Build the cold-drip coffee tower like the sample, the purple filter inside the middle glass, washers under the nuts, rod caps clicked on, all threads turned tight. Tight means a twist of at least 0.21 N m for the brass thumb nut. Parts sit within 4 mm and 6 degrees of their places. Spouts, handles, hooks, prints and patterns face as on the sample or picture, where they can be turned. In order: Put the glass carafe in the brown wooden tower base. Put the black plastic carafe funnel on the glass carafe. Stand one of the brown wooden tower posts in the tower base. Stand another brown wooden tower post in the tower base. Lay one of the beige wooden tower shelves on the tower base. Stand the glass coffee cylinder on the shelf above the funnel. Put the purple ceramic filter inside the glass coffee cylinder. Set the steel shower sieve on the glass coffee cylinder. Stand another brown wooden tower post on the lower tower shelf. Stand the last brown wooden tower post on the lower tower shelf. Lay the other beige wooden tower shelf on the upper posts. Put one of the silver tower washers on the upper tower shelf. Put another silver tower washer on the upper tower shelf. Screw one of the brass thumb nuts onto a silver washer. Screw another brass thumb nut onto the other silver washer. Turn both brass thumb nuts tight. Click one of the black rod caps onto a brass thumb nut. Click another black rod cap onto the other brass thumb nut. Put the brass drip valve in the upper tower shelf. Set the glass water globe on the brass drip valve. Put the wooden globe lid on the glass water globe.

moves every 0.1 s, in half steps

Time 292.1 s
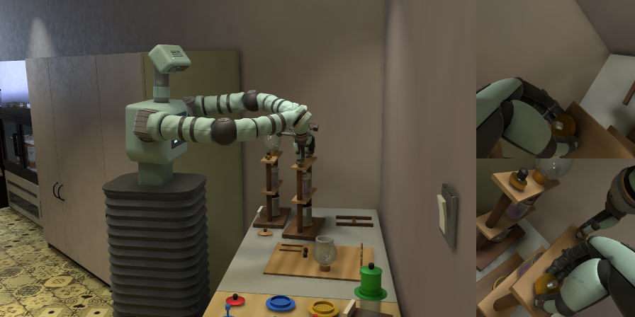C511 R556594719500600500525500597025t513519605i518557606m503557605e486555669 L571594759500600500452501413026t514483604i518443605m503444606e515541798

R496498503500514500500t501509498i500494498m500500499 L497498505498514500500t499490499i500503499m500501499
R496498503500524500500t501514497i500491497m500498499 L496496503498526500500t500487498i500504499m500502499
R498496502500542500500t502515496 L497496505500542500500t500487497i500505499m500502499
R499496504498568500500i499490497m500497499e482470467 L499498506500566500500t500487497i500506498m500502499
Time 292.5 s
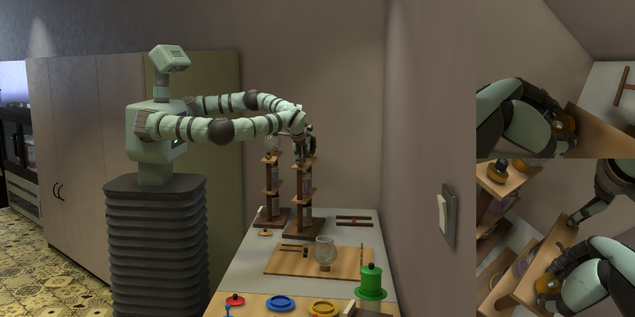C511 R556594719500600500549500587022t511521604i518556605m503556604e483554664 L571594759500600500431500428023t515480604i518444605m503445605e516541805

R499496504498586500500t503510498i499492498m500499500 L499498506500586500500
R499496504500590500500t503510498i499491498 L499496506498594500500t499488497
R499496504502592500500t503512497i499490497m501498499 L499498506498596500500t498488497
R497498505500594500500t504513497i499489497 L499498506498596500500
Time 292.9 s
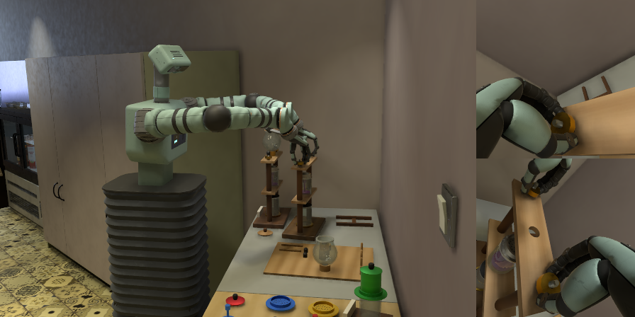C511 R556594719499600500593501536022t511522604i518556605m503557604e480543660 L571594759499600500401499489023t515480604i518444605m503445604e517546823

R496498503500594500500 L499496506498594498500
R498496502500594498500m500497499 L499496504498594498500
R498496502498590498500 L499496504498590498500
R496496503498574500500 L499496504498574498500
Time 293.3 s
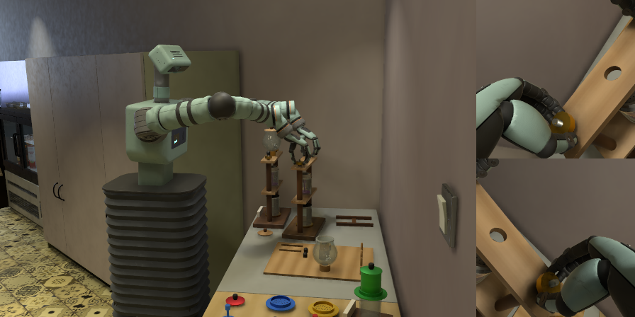C511 R556594719500600500596500471022t512522604i518557606m503557604e484534669 L571594759500600500415500553023t515479604i518443605m503445605e515553836

R496496503498554500500 L499496504498554498500
R496496503498528500500 L499496504500528500500e498502502
L498496502500508500500
Lt497490498i499509498m500503499
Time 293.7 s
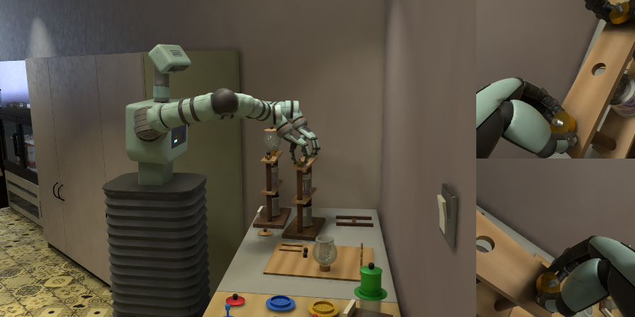C511 R556594719500600499589499454022t512522604i518557606m503557604e486531675 L571594759500600500426500567023t515479604i518442605m503444605e514554838

hold
R496496503500498500500t502507498i500493498m500498499 L499494504500498500500t498494499i499505499m500502500
R496496503500492500500t500501500i500499500m500499500 L499494504500492500500t500499500i500501500m500501500
R496496503500482500500t500499500i500501500m500501500 L499496504500482500500t500501500i500499500m500499500
